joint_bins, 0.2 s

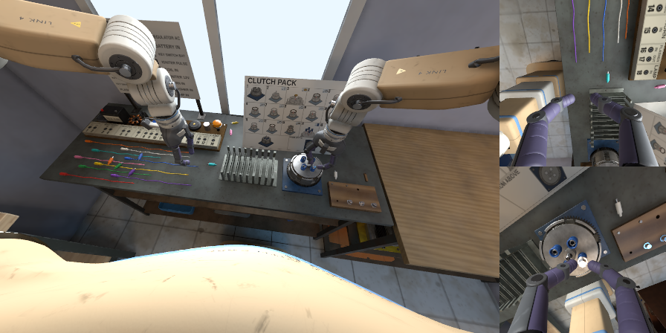R joints 102 10 -127 80 -57 17 -79, 444 -177 929, 0 0 -100, -51 -86 0, 15, tips 0 -16 146, 0 15 146. L joints 109 33 -115 110 -71 10 -15, 373 249 991, 0 0 -100, 100 0 0, 23, tips 0 20 146, 0 -20 147. Torso joints 570. Base. Head 8 57. Camera 88 11 1425, 53 8 -84, 14 -99 0

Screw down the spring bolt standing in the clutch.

128 128 128 128 128 128 127 30 128 128 128 128 128 128 128 128 128 128 128 128 128 48 128 128 128 128 128 128 128 128 128 128 128 128
